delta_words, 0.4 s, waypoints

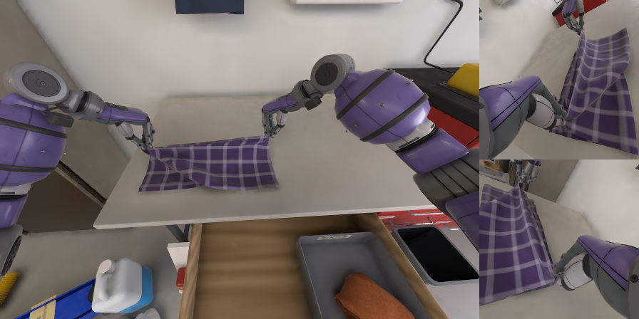R 100 308 413, -1 100 0, -81 -1 59, 0, tips 15 43 124, 23 52 126, 4 48 125, -12 47 122. L -273 306 357, 2 100 0, -73 2 -68, 0, tips 14 -40 125, 22 -50 126, 3 -49 126, -12 -47 122. Base. Head 0 46. Camera 499, 0 72 70, 100 0 0

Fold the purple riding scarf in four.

R down 41 away 40 tipright 1t502511496i497487495m500499499 L left 3 down 42 away 32 tipnear 1 tipleft 1t503482493i498512495m501506497r500500500 B500500500 E500500
